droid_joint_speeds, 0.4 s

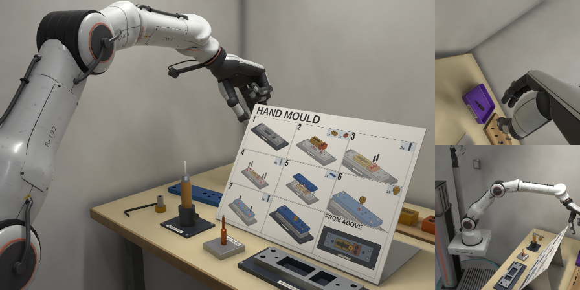R joints 2 34 61 -52 58 1, 833 -137 204, -3 -44 -90, 98 -19 6, 36, tips 21 38 176, 34 95 178, 9 95 178, -14 57 94, -30 56 85. Torso joints 321. Base. Camera -320 -501 466, 89 37 -26, 37 -93 -2

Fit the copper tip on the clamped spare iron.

[-0.05, -0.69, 0.76, 0.23, -0.11, 0.10, 0.74, 0.000, 0.000, 0.000, 0.000, 0.000, 0.000, 0.000, 0.000, 0.000, 0.000, 0.000, 0.000, 0.000, 0.000, 0.000, 0.000, 0.000, 0.000, 0.000]
